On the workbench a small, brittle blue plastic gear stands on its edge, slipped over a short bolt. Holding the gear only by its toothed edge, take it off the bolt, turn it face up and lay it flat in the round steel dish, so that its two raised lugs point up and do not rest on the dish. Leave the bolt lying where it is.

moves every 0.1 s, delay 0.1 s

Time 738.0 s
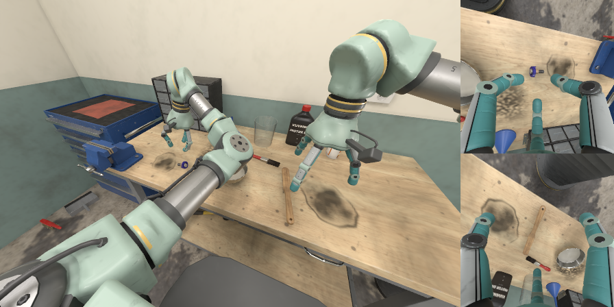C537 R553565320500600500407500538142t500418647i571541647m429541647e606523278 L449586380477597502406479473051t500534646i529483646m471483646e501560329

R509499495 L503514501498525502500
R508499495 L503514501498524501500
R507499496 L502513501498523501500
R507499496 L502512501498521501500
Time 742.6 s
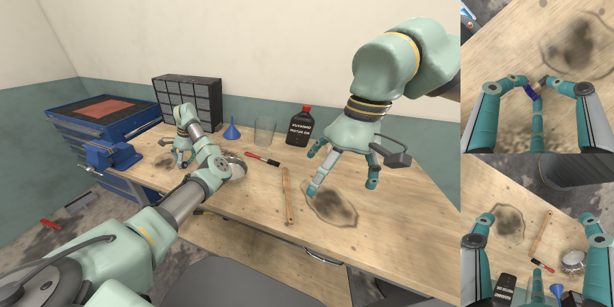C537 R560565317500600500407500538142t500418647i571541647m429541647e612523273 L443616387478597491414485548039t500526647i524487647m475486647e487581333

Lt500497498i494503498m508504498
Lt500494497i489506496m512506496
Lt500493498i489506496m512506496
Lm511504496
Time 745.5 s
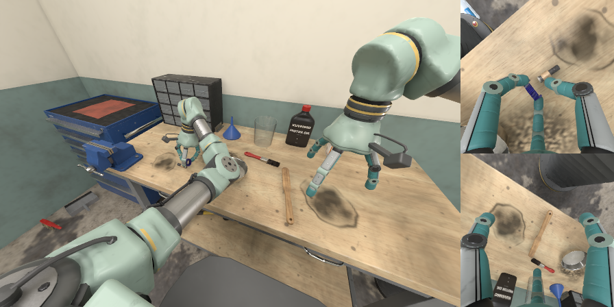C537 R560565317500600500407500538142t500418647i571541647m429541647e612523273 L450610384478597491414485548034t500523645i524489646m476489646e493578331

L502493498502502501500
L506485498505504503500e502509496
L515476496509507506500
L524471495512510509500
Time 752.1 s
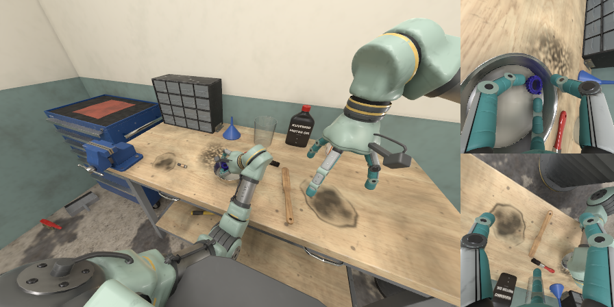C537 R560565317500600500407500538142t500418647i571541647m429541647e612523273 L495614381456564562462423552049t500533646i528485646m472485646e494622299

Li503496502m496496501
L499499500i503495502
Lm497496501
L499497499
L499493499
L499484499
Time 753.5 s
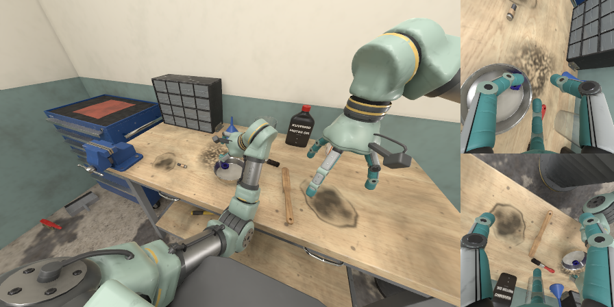C537 R560565317500600500407500538142t500418647i571541647m429541647e612523273 L496591381456565562462424552051t500533646i529483647m471483647e504608306

L499488499
hold
hold
hold
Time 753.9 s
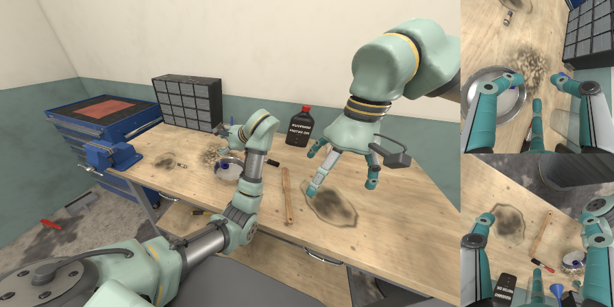C537 R560565317500600500407500538142t500418647i571541647m429541647e612523273 L496586381456565562462424552051t500533646i529483647m471483647e506605307

L497498496t500506500i505497500m495497500
L494498492t500514500i512493500m488493500
L491497487t500514500i512493500m488493500
L490497484t500509500e496506498
L489496483e494507500
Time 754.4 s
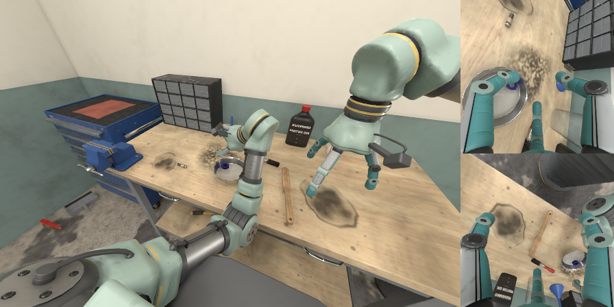C537 R560565317500600500407500538142t500418647i571541647m429541647e612523273 L494585379456564562462424552073t500545647i538478647m462478647e506605306

L488497484
L490497486
L492497489
L495497492
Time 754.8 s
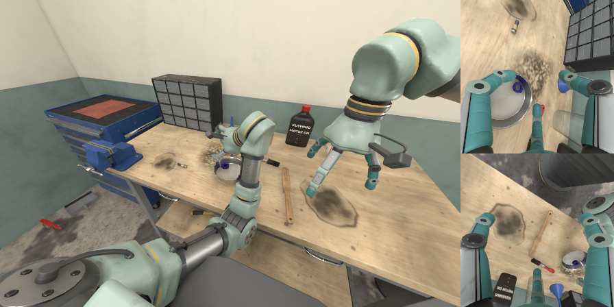C537 R560565317500600500407500538142t500418647i571541647m429541647e612523273 L491585375456564562462423552080t500548647i541476647m459476647e505607306

hold
L498499498
hold
hold
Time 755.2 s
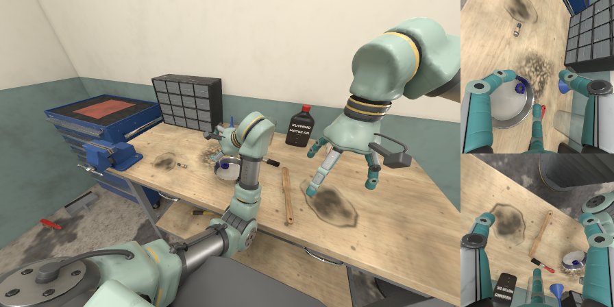C537 R560565317500600500407500538142t500418647i571541647m429541647e612523273 L490584373456564562462424552080t500548647i542476647m459476647e505608305

hold
hold
hold
hold
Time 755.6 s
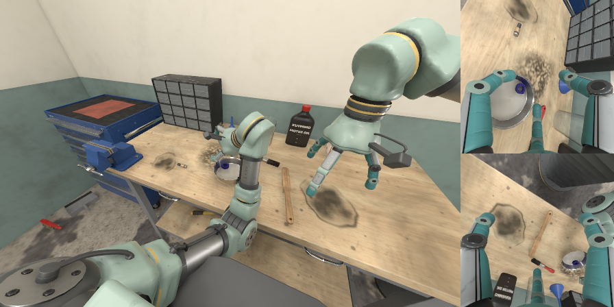C537 R560565317500600500407500538142t500418647i571541647m429541647e612523273 L490584373456564562462424552080t500548647i542476647m459476647e505608305

hold
hold
hold
hold
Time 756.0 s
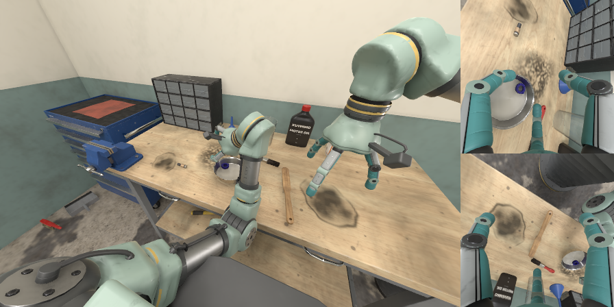C537 R560565317500600500407500538142t500418647i571541647m429541647e612523273 L490584373456564562462424552080t500548647i542476647m459476647e505608305

done
